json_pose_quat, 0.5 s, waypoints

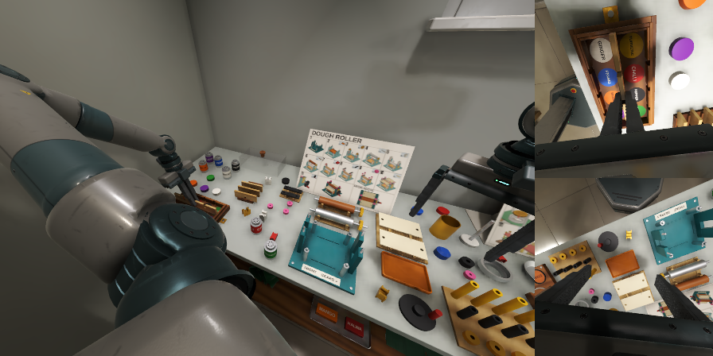R 575 33 266, 0 0 -100, 0 100 0, 128. L 158 686 58, 13 -23 -96, 87 50 0, 7. Base. Head 55 38. Camera 103 74 607, 45 64 -62, 82 -58 0
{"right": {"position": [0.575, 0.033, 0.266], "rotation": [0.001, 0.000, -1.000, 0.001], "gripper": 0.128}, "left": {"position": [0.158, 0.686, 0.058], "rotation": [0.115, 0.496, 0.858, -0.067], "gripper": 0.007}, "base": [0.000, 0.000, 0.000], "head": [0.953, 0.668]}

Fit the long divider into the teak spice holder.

{"left": {"position": [0.159, 0.684, 0.046], "rotation": [0.116, 0.496, 0.858, -0.065], "gripper": 0.000}}
